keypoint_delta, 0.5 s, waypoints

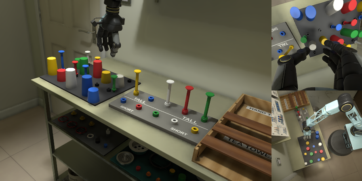R -109 321 1091, -8 99 13, -54 -15 83, 43, tips 0 -34 176, 30 32 178, 0 32 178, -30 32 178. Camera 540, 3 44 90, 100 -6 0

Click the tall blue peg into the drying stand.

R333530610499500496499501496t500500500i500499500r500500500
